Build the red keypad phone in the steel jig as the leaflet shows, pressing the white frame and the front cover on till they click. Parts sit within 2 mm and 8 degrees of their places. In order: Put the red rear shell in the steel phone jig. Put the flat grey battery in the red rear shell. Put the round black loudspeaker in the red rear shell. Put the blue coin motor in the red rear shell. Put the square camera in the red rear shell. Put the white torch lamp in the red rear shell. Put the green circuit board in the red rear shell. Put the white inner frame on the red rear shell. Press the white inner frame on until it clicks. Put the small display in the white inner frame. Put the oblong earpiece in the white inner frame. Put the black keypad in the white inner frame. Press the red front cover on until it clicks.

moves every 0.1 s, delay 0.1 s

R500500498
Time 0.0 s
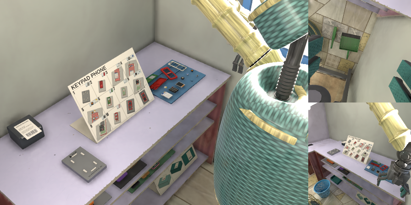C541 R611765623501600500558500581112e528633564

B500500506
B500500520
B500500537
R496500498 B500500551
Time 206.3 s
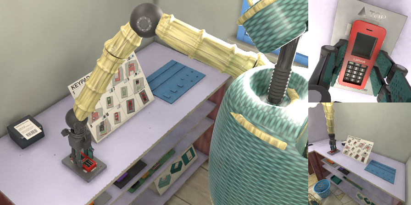C541 R425807508500600500565500576049e495649522

hold
hold
R500501499
R500504499
R501506499
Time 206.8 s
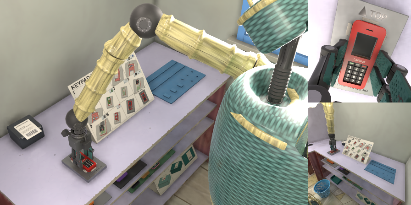C541 R425808508500600500565500576049e495650522

R501508499
R501511499
R501513499
R501513499
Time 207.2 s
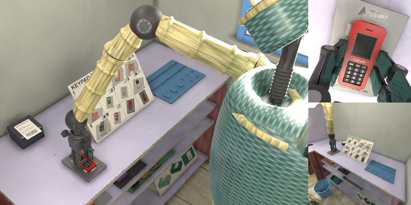C541 R425809508500600501565499576050e494651521

R501512499
R501512499
R501514499
hold
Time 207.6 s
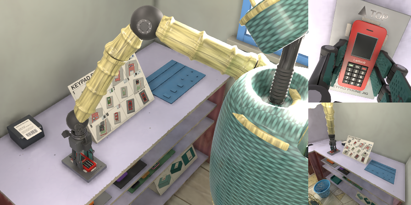C541 R425809508500600500565500576049e494652522

R501515499
hold
R501515499
hold
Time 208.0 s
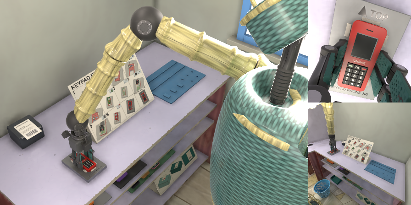C541 R425810508500600500565500576049e494652522

hold
R501508499
R501502499
R501501499
R501501498500499500510
R501500498500500500506
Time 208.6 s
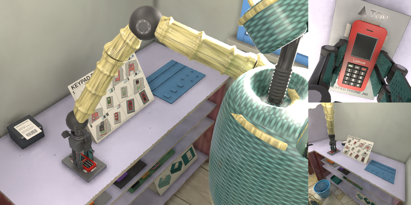C541 R425810508500600500565500576049e495651521

hold
hold
R501500498500500500509
R501496499
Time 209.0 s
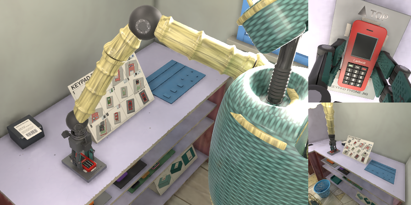C541 R425810508500600500565500576055e495651521

R501490499500500500525
R503480497
R506470494
R509462491
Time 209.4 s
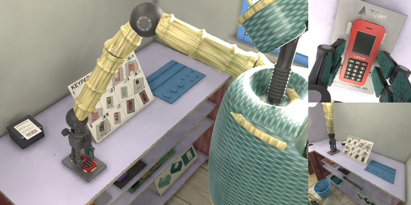C541 R426803508500600500565500576069e497643520

R511461490e513477505
R510469492
R506481495
R502492497
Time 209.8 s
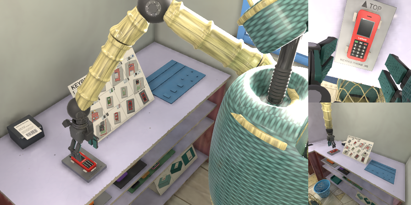C541 R430788505500600500565500576080e503632519

hold
hold
hold
hold
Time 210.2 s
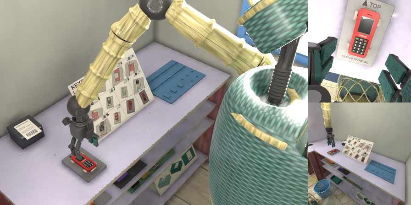C541 R430787504500600500565500576080e503632520

hold
R501500498
hold
hold
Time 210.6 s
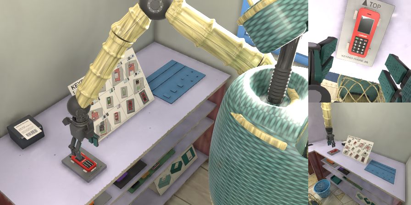C541 R430787504500600500565500576080e503632519

hold
hold
hold
hold
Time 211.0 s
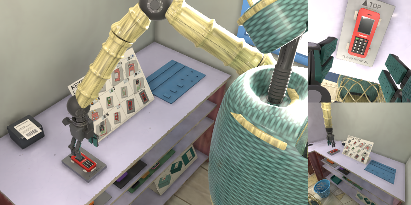C541 R430787504500600500565500576080e503632519

hold
hold
hold
hold
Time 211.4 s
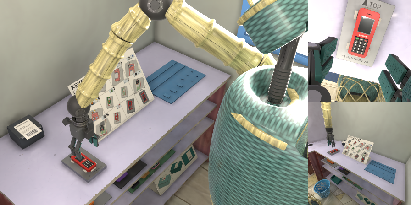C541 R430787504500600500565500576080e503632519

done
